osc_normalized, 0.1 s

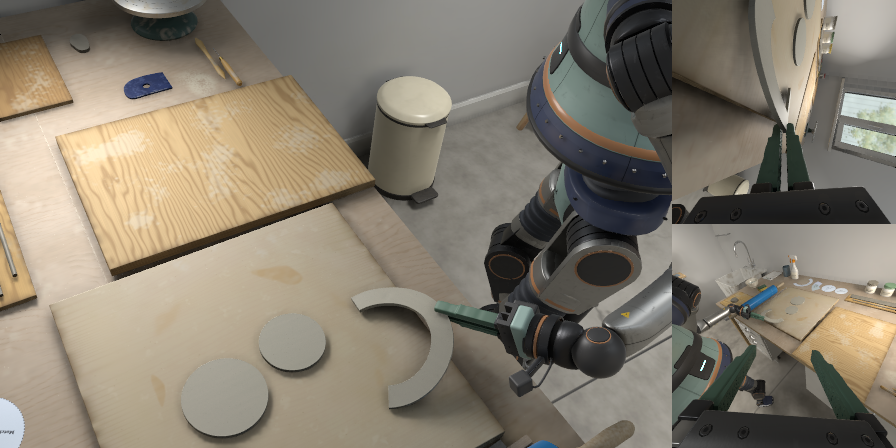R 416 -93 410, -5 85 -52, 97 -9 -24, 80. L 231 451 63, 89 -28 -36, 39 10 91, 5. Camera 278 1103 917, 14 -66 -74, -96 -27 6

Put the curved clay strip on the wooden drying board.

[0.000, 0.000, 0.000, 0.000, 0.000, 0.000, -1.00, 0.038, -0.017, 0.115, -0.011, -0.031, -0.004, 0.86]
